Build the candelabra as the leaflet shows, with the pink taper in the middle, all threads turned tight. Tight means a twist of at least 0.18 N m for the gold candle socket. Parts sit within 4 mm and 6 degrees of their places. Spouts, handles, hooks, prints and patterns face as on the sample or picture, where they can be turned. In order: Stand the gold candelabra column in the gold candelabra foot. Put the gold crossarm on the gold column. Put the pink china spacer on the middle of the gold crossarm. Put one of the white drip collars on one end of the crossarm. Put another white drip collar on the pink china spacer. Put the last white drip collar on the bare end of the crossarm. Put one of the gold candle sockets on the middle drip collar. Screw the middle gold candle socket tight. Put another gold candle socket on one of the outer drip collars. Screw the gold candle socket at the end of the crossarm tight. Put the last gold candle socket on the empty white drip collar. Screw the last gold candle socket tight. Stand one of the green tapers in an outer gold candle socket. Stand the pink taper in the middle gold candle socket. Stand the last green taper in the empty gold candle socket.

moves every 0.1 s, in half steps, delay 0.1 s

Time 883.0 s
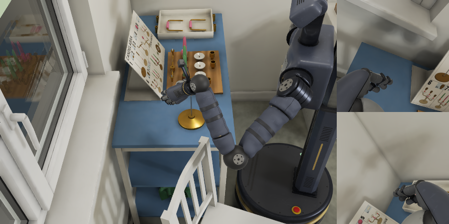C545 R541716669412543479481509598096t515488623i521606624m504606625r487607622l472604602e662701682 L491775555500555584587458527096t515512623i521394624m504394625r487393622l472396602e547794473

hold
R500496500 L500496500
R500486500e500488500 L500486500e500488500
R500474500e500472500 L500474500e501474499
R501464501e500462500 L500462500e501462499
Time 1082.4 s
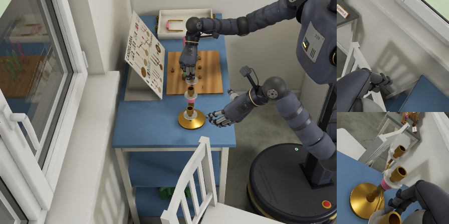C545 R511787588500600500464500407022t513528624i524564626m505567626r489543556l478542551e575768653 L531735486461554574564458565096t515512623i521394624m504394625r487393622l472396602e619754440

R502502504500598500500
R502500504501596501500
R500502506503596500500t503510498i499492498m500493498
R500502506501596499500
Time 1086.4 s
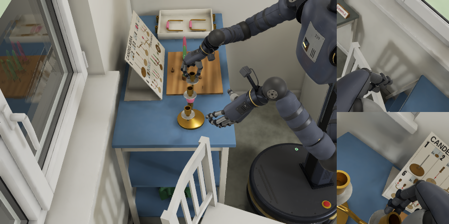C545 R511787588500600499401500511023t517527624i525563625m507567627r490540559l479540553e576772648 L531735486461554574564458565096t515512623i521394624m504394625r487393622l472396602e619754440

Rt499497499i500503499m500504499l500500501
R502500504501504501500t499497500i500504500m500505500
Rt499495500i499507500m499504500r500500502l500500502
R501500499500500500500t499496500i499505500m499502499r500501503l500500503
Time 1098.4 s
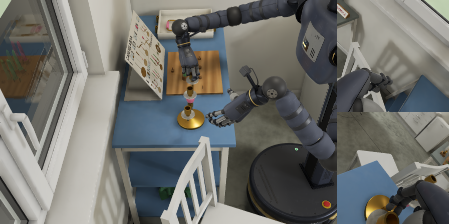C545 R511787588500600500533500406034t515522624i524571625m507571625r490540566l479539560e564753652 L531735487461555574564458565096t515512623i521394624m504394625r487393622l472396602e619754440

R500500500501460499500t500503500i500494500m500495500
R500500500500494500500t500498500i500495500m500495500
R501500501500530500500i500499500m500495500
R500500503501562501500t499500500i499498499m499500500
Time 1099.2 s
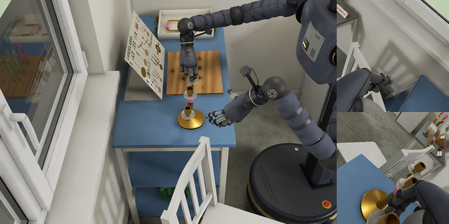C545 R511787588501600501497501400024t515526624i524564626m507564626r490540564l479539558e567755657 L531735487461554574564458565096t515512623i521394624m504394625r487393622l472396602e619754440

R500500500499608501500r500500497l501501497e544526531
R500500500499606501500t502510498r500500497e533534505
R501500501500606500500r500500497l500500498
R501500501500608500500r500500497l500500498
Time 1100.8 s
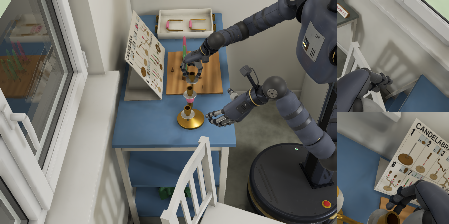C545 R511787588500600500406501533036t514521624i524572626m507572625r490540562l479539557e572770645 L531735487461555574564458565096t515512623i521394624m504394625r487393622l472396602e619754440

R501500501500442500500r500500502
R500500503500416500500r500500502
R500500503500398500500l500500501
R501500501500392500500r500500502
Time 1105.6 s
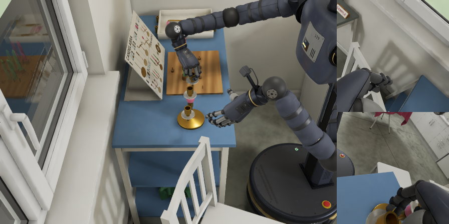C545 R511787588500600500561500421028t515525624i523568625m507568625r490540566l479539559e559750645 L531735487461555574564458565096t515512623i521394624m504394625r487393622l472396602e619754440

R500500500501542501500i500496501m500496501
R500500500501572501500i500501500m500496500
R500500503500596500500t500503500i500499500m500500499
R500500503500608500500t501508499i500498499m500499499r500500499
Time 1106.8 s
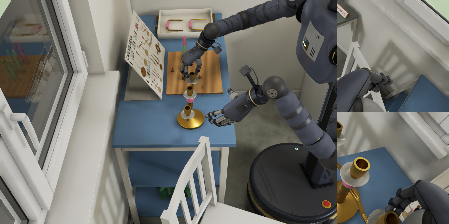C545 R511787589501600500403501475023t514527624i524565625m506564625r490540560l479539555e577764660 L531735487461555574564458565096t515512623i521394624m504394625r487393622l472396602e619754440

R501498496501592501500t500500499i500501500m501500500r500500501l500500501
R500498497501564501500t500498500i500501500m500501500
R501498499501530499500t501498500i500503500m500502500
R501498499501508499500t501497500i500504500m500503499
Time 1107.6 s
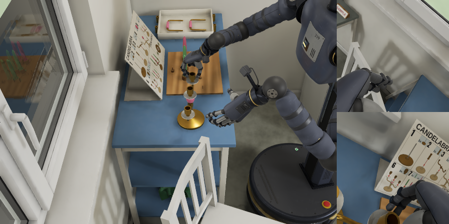C545 R511787588500600500406500533033t514522624i524571625m507570625r490540561l478539555e572770645 L531735487461555574564458565096t515512623i521394624m504394625r487393622l472396602e619754440

R500500500500460500500t501500500i500501500r500501503
R500500503500432500500r500500502l500500502
R500500503500408500500t501500500r500500502
R501500501500394500500e519458578
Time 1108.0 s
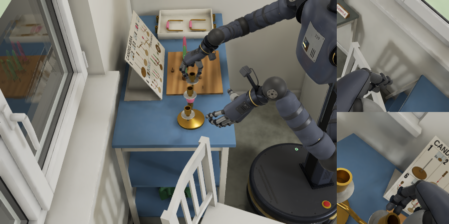C545 R511787588501600500400501497035t514522624i524572625m507571625r490540564l478539558e574768652 L531735487461554574564458565096t515512623i521394624m504394625r487393622l472396602e619754440

R501500501500390500500l501500501
R499500501499392499500r500500501
R497500500497394500500
R499498499497396500500
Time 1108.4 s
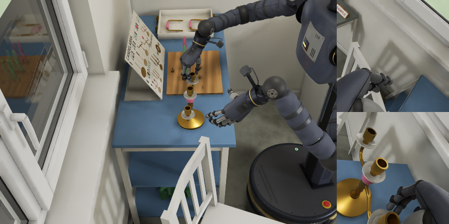C545 R511787588501600501433502425035t515522624i524572625m507572625r490540566l479539559e576759665 L531735487461554574564458565096t515512623i521394624m504394625r487393622l472396602e619754440

R500498500497396500500
R500498500500394500500
R500500500500392500500
R500500497500396500500t500505500i500496500m499496500
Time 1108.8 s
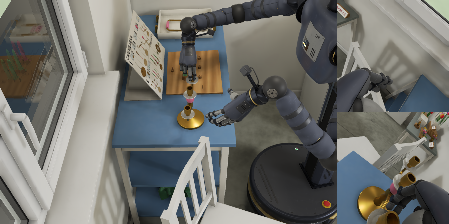C545 R511787589500600501506501400035t515522624i524572625m507572625r490540566l479539559e569755660 L531735487461555574564458565096t515512623i521394624m504394625r487393622l472396602e619754440

R500500497500406500500
R500498500500428500500t500505500i500496500m500496500
R500498500500464500500t500499500i500496500m500496500
R500500500500500500500i500496500m500496501
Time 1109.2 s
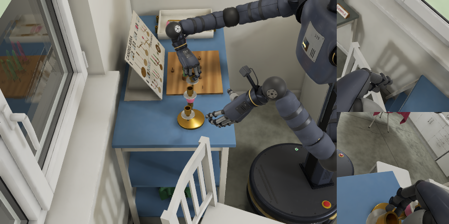C545 R511787588500600500562500422027t515525625i524568625m506567625r490540566l479539559e559750646 L531735487461555574564458565096t515512623i521394624m504394625r487393622l472396602e619754440

R501500501500534500500i500495500m500496501
R501500501501564501500i499500500m500495500
R500500503501588501500t500501500i499499500m500499500
R499500504499604501500t500506499i499498499m500497498r500500499
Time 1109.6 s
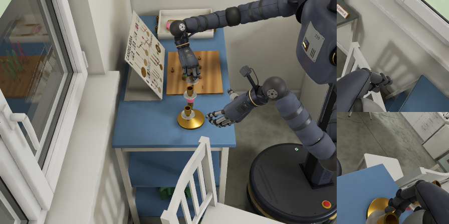C545 R511787588500600501542501409026t515523624i524565626m506564626r490540566l479539559e562752650 L531735487461554574564458565096t515512623i521394624m504394625r487393622l472396602e619754440

R500500503499610501500t501510498i500495499m500496498r500500497l500500498
R501500501499610501500t501512497i499494498m500493497
R500500500499606501500r500500497l501500497e543532524
R500500500499606501500t502510498r500500497
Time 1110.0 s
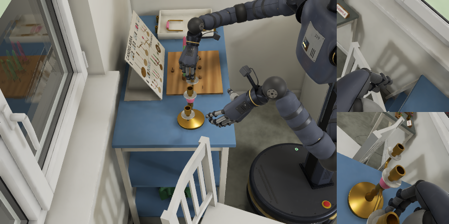C545 R511787588500600501456501410023t514526624i524565625m507565626r490540563l479539557e573756664 L531735487461555574564458565096t515512623i521394624m504394625r487393622l472396602e619754440

R500498500500608500500r500500497l501501498
R501498499500610500500r500500497l500500498e502538462
R501498499500610500500r500500497l500500498e488536444
R501498499501606501500t501507498i500496499m500495498r500500499l500500499
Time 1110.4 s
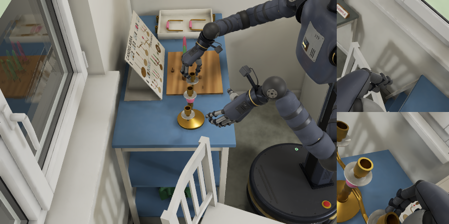C545 R511787588501600500405501469023t514526624i523564625m507564626r491540560l479540555e577764661 L531735487461555574564458565096t515512623i521394624m504394625r487393622l472396602e619754440

R501498499501596501500t501502500i500499500m500499500r500500501l500500501e473522428
R503498497501576501500t500499500i500501500m500501500
R501498499501542501500t501498500i500503500m500502500
R501498499501506501500t501497500i500504500m500503500
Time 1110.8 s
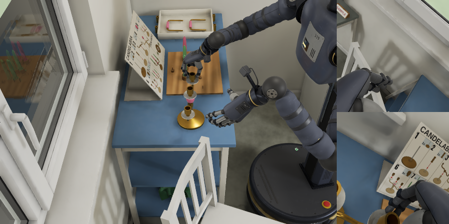C545 R511787588500600499405500531026t514525624i524566625m507566626r491540561l479540555e573769647 L531735487461555574564458565096t515512623i521394624m504394625r487393622l472396602e619754440

R501500501501470499500t500496500i500504500m500503499
R501500501501440499500t500498500
R500500503500414500500i500502500m500504500r500500501l501500501
R500500500500398500500i500502500r500500502l500500502
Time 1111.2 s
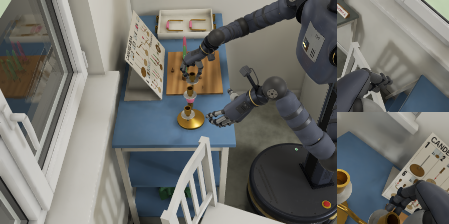C545 R511787588501600500400501502033t514522624i524570625m507570625r491540561l479540555e574768651 L531735487461554574564458565096t515512623i521394624m504394625r487393622l472396602e619754440

R500500500500392500500l500500503
R500498500497394500500t501505500i500496500m500494499r499501504l500499504
R499498501497406500500
R497498500497426500500i500495500m500494500
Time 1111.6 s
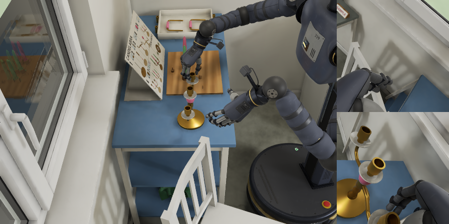C545 R511787588501600501428501431030t515524624i524569625m507569625r490540564l479539559e577761664 L531735487461554574564458565096t515512623i521394624m504394625r487393622l472396602e619754440

R499500499497460500500t500499500i500495500m500496500r500500501
R501498499499496501500i500495500m500495500
R503500500500530500500i500495500m500495500
R501500501501560499500t500503500i500499500m499499500
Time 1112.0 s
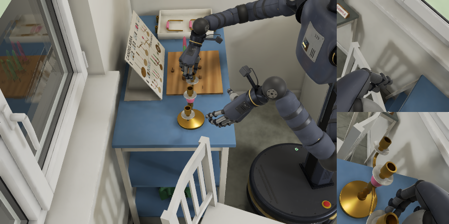C545 R511787588500600500443500418026t515523624i524564626m507564626r490540566l479539560e576758665 L531735487461555574564458565096t515512623i521394624m504394625r487393622l472396602e619754440

R501500501501586499500t501508499i499498499m499497498r500500499l500501498
R501502501500602500500t501512498i499496498m499495497r500500497l501500497
R501502501500608500500i499495498m500493497l501500497
R500500500500606500500t501506499i499496499m500495499r500500499l500500499
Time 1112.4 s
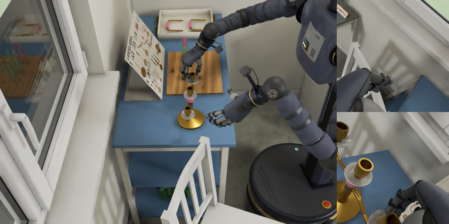C545 R511787588501600500405501469023t515526624i524564625m506565625r490540564l479539558e576762662 L531735487461555574564458565096t515512623i521394624m504394625r487393622l472396602e619754440

R500500500501596501500t500501500i500499500m500499500r500500501l500500501
R500500500501576501500t500498500i500501500m500501500r500500502
R501500501503540500500t500497500i500503500m500503500l500500502
R501498501501512499500t501496500i500504500m500503500l500500501
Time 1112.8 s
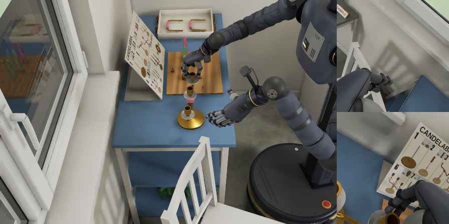C545 R511787588500600499405500531026t514524624i524565625m506566626r490540565l479539558e572769647 L531735486461555574564458565096t515512623i521394624m504394625r487393622l472396602e619754440

Rt501496500i500506500m500506500
R500500500t500499500i500505500r500500501
Rm500503499
R500500500500492500500
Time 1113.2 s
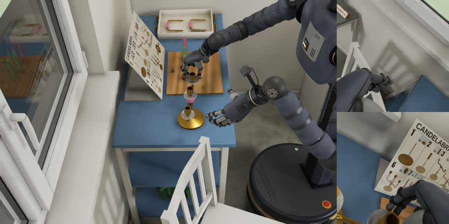C545 R511787588500600500406501533036t515521624i524571625m506572626r490540566l479539559e572769645 L531735487461555574564458565096t515512623i521394624m504394625r487393622l472396602e619754440

R500500500500468500500
R500500503500450500500
R500498503500452500500l500500501e513482546
R500500500500456500500t500506500i500495500m500496500
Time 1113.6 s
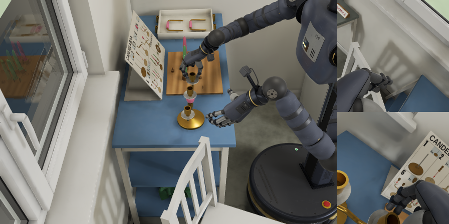C545 R511787588501600500401501513035t515522624i524572625m506572625r490540566l479539559e573768651 L531735487461554574564458565096t515512623i521394624m504394625r487393622l472396602e619754440

R500500497500444500500
R501500499499438501500i500495500m500496500
R500498503499462501500t500499500i500495500m500496500
Ri500495500m500496500
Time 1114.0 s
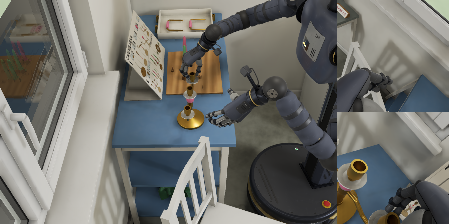C545 R511787588500600501405500470027t515525625i524566625m506568625r490540566l478539560e576764660 L531735486461554574564458565096t515512623i521394624m504394625r487393622l472396602e619754440

Ri500499500m500496500
Rm500495500
Rm500498500
R500500500500504500500t501511498i499494499m500497499r500500499l501500499
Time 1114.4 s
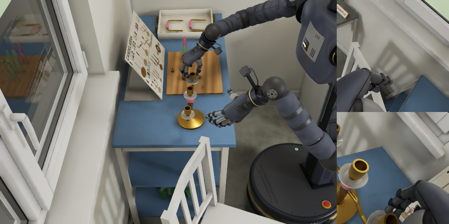C545 R511787588500600500405500468026t515523625i524565626m506564625r490540566l478539560e576763661 L531735487461555574564458565096t515512623i521394624m504394625r487393622l472396602e619754440

R500502500500520500500t502520495i498489497m500493497r500500497l501500497
R501500499500536500500t502526492i498487496m499489495
R501500499500546500500t502521494i498489497m499491496r500500497l501500497
R500500500500552500500r500500497l501500497
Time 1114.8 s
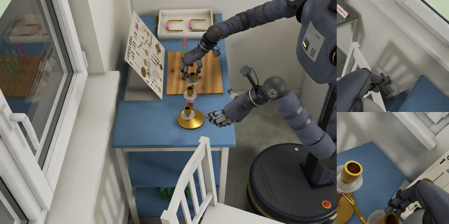C545 R511787588500600500401500486022t513526624i524563625m506564625r490540563l479539557e576765658 L531735487461555574564458565096t515512623i521394624m504394625r487393622l472396602e619754440

R500500500500556500500t505520494r500500497
R501500501500554500500t505521493r500500497l500500498e482510454
R501500501501546499500r500500497l500500498
R500500500501536499500t506524492i498487495m500489495l500501498
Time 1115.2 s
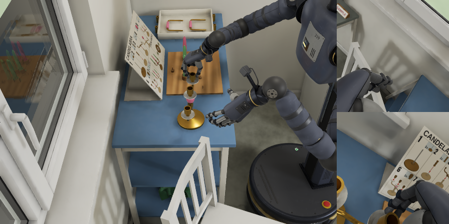C545 R511787588500600499403500526022t513527624i524563626m506564625r491540560l479539554e573768649 L531735487461555574564458565096t515512623i521394624m504394625r487393622l472396602e619754440

R501500499500520500500t506527491i498486495m500488494r500501498l500501498
Rt507528490i498485495m500487494
Rt508529490i497486495l500501499
Rr499501499
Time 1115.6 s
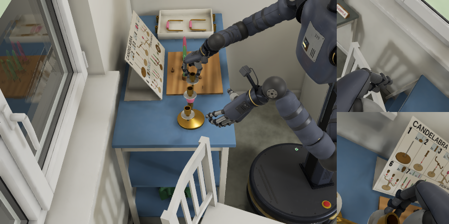C545 R511787588500600500407500538021t512527624i525562625m506564625r491540558l479540552e571769644 L531735487461555574564458565096t515512623i521394624m504394625r487393622l472396602e619754440

Rl500501499
Rt507526491i498487495m499488495
R500500500500498500500t504512497i499494498m500494498
R500500500500492500500t500499500i500501500m501500500r501500501l500499500
R500500500500492500500t500498500i500502500m500502500
Rt500497500i500503500m500503500
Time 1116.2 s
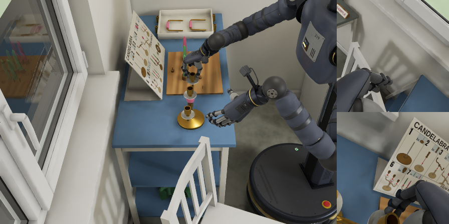C545 R511787588500600500406500535023t512526624i524564625m507565625r490541557l478541551e572769645 L531735487461555574564458565096t515512623i521394624m504394625r487393622l472396602e619754440

Rt500497500i500503500m500504500
Rt501493500i500510500m500509500r499499502l500500503
Rt502495500i500508500m500506500r499500504l501499503
Rt502497500r500499503l501499506
